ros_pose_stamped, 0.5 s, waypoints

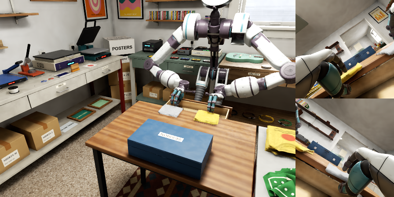R 589 -130 811, 78 -1 -62, 62 -1 78, 42, tips 21 27 153, 30 89 155, 6 89 154. L 585 119 810, 78 0 -62, -62 0 -78, 42, tips 21 -27 153, 30 -89 155, 6 -89 155. Base. Camera 1824 294 1456, -80 -42 -42, -45 89 -2
right_pose: {position: {x: 0.5885, y: -0.1296, z: 0.8111}, orientation: {x: 0.641, y: 0.632, z: 0.307, w: 0.309}}
right_gripper: {position: 0.0419}
right_thumb: {thumb_x: 0.0213, thumb_y: 0.0268, thumb_z: 0.1532}
right_index: {index_x: 0.0298, index_y: 0.0890, index_z: 0.1549}
right_middle: {middle_x: 0.0056, middle_y: 0.0892, middle_z: 0.1540}
left_pose: {position: {x: 0.5851, y: 0.1186, z: 0.8099}, orientation: {x: -0.636, y: 0.638, z: -0.307, w: 0.307}}
left_gripper: {position: 0.0419}
left_thumb: {thumb_x: 0.0213, thumb_y: -0.0267, thumb_z: 0.1534}
left_index: {index_x: 0.0299, index_y: -0.0891, index_z: 0.1547}
left_middle: {middle_x: 0.0059, middle_y: -0.0888, middle_z: 0.1548}
base: {forward: 0.0000, left: 0.0000, turn_left: 0.000}

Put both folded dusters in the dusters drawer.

right_pose: {position: {x: 0.6303, y: -0.1300, z: 0.8139}, orientation: {x: 0.636, y: 0.635, z: 0.309, w: 0.313}}
right_thumb: {thumb_x: 0.0215, thumb_y: 0.0271, thumb_z: 0.1533}
right_middle: {middle_x: 0.0056, middle_y: 0.0893, middle_z: 0.1541}
left_pose: {position: {x: 0.6253, y: 0.1185, z: 0.8117}, orientation: {x: -0.633, y: 0.638, z: -0.307, w: 0.312}}
left_gripper: {position: 0.0416}
left_thumb: {thumb_x: 0.0215, thumb_y: -0.0271, thumb_z: 0.1534}
left_index: {index_x: 0.0299, index_y: -0.0886, index_z: 0.1547}
left_middle: {middle_x: 0.0059, middle_y: -0.0885, middle_z: 0.1546}
base: {forward: 0.0001, left: 0.0000, turn_left: 0.000}
